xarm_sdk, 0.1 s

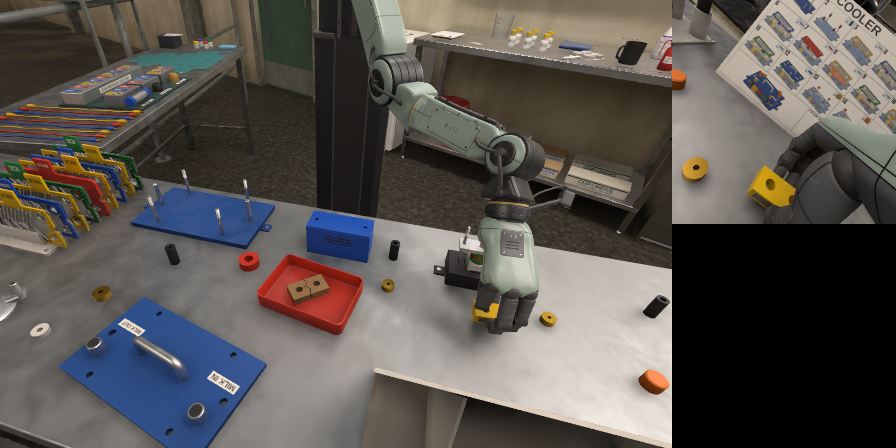R 654 395 39, 0 0 -100, 100 3 0, 31, tips 19 29 149, 31 79 150, 8 79 150, -13 50 72. Camera 1079 192 518, -77 -16 -62, -21 98 2
arm.set_servo_cartesian([654.0, 394.9, 39.0, 179.9, -0.1, 91.8])
arm.set_gripper_position(225)
arm.move_thumb(19.4, 29.1, 148.6)
arm.move_index(30.7, 79.0, 149.7)
arm.move_middle(8.4, 78.6, 149.9)
arm.move_ring(-13.3, 49.7, 71.7)

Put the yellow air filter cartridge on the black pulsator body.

arm.set_servo_cartesian([654.1, 395.0, 46.8, 179.9, -0.1, 91.8])
arm.set_gripper_position(115)
arm.move_thumb(19.4, 34.4, 147.6)
arm.move_index(30.5, 77.0, 149.0)
arm.move_middle(8.3, 75.4, 149.0)
arm.move_ring(-13.3, 49.2, 72.1)
